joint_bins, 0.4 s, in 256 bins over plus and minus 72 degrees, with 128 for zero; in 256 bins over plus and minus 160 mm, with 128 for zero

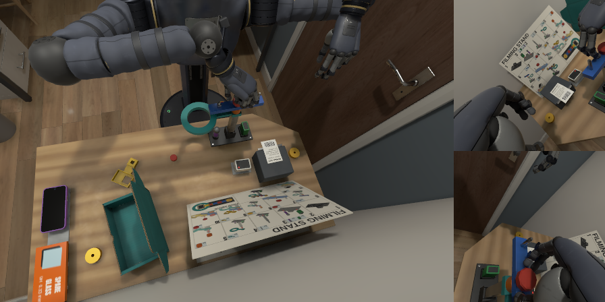R joints 111 27 -83 115 95 -63 32, 404 50 252, 0 1 -100, 46 89 1, 41, tips 15 19 125, 24 75 125, 6 75 125, -10 40 66, -22 40 59. L joints 118 79 -70 123 105 -94 29, 380 299 333, 0 0 -100, -94 34 0, 43, tips 14 -18 124, 24 -76 126, 6 -76 125, -10 -40 66, -22 -39 59. Torso joints 576. Base. Camera 750 -140 784, -33 20 -92, 24 96 12

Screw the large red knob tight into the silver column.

109 119 143 101 168 109 30 110 128 128 128 128 128 128 128 128 128 128 128 128 128 128 128 128 128 128 128 128 128 128 114 128 128 128 128 128 128 128 128 128 128 128 128 128 128 128 128 128 128 128
